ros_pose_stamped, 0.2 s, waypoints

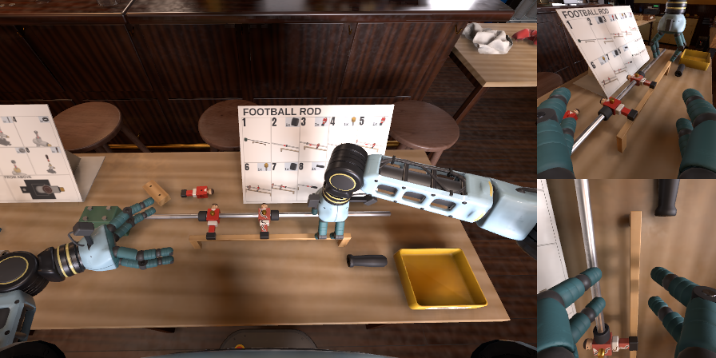R 395 -139 121, -1 0 -100, -100 -1 1, 50, tips 19 -33 131, 19 33 131, -19 33 131, -19 -32 131. L 343 239 193, 49 -83 -27, -86 -51 0, 112, tips 19 66 131, 19 -66 131, -19 -66 131, -19 66 131. Base. Head 0 54. Camera 125 0 690, 58 0 -81, 0 -100 0
right_pose: {position: {x: 0.3952, y: -0.1389, z: 0.1215}, orientation: {x: 0.712, y: -0.702, z: -0.003, w: 0.001}}
right_gripper: {position: 0.0499}
right_thumb: {thumb_x: 0.0186, thumb_y: -0.0332, thumb_z: 0.1312}
right_index: {index_x: 0.0186, index_y: 0.0329, index_z: 0.1308}
right_middle: {middle_x: -0.0186, middle_y: 0.0327, middle_z: 0.1313}
right_ring: {ring_x: -0.0186, ring_y: -0.0323, ring_z: 0.1305}
left_pose: {position: {x: 0.3434, y: 0.2393, z: 0.1931}, orientation: {x: 0.694, y: -0.394, z: 0.524, w: 0.297}}
left_gripper: {position: 0.1117}
left_thumb: {thumb_x: 0.0186, thumb_y: 0.0660, thumb_z: 0.1311}
left_index: {index_x: 0.0186, index_y: -0.0661, index_z: 0.1311}
left_middle: {middle_x: -0.0186, middle_y: -0.0661, middle_z: 0.1310}
left_ring: {ring_x: -0.0186, ring_y: 0.0660, ring_z: 0.1311}
base: {forward: 0.0000, left: 0.0000, turn_left: 0.000}
head: {pan: -0.001, tilt: 0.951}

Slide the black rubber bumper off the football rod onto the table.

right_pose: {position: {x: 0.4253, y: -0.0790, z: 0.1215}, orientation: {x: 0.707, y: -0.708, z: 0.000, w: -0.003}}
right_index: {index_x: 0.0186, index_y: 0.0328, index_z: 0.1308}
right_ring: {ring_x: -0.0186, ring_y: -0.0335, ring_z: 0.1305}
left_pose: {position: {x: 0.3434, y: 0.2393, z: 0.1931}, orientation: {x: 0.694, y: -0.394, z: 0.525, w: 0.296}}
left_thumb: {thumb_x: 0.0186, thumb_y: 0.0661, thumb_z: 0.1310}
left_ring: {ring_x: -0.0186, ring_y: 0.0661, ring_z: 0.1310}
base: {forward: 0.0003, left: 0.0004, turn_left: 0.000}
head: {pan: 0.000, tilt: 0.949}
